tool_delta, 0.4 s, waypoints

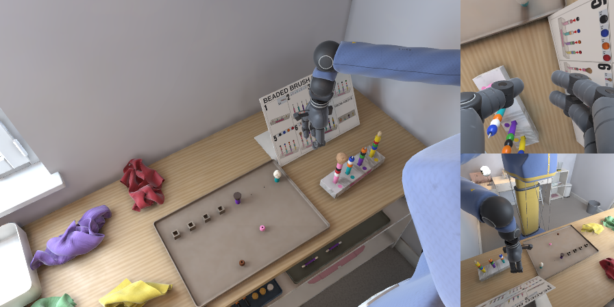R 237 1083 900, -1 100 0, -19 0 98, 35, tips 0 -30 177, 15 28 178, -15 28 178. Base. Camera 1258, -5 79 61, 100 6 0

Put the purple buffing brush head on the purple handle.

R645470528500500455499t500500500i500500500m500500500
